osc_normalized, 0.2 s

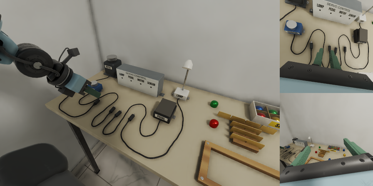R 323 -349 1229, 90 42 -7, 43 -89 18, 110. L 435 391 946, 57 -14 -81, -8 -99 11, 23. Base. Head 33 38. Camera 212 46 1241, 66 42 -62, 54 -84 0

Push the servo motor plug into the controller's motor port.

[0.000, 0.000, 0.000, 0.000, 0.000, 0.000, -1.00, 0.009, 0.094, -0.088, 0.042, 0.084, 0.121, 0.59, 0.000, 0.000, 0.000, 0.000, 0.000]
